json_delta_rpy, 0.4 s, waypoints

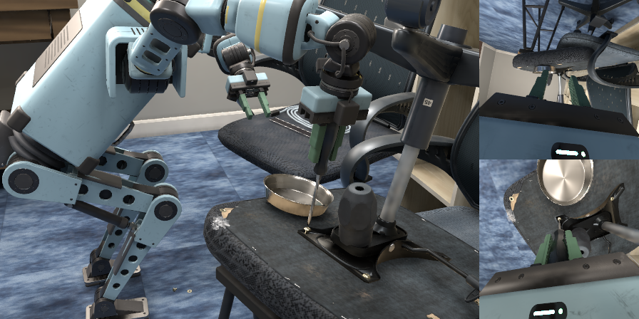R 370 -718 821, -10 8 -99, 99 14 -9, 26. L 419 -227 706, 4 -87 -50, 100 5 0, 40. Camera -22 -1484 1227, 27 86 -44, 96 -29 1

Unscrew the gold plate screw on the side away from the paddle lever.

{"right": {"position": {"x": 1.9, "y": -0.7, "z": 0.3}, "rotation": {"roll": -2.7, "pitch": 1.1, "yaw": -24.5}, "grip": 0.00}, "left": {"position": {"x": 0.1, "y": 0.2, "z": 0.3}, "rotation": {"roll": -0.1, "pitch": 0.0, "yaw": 0.0}}}
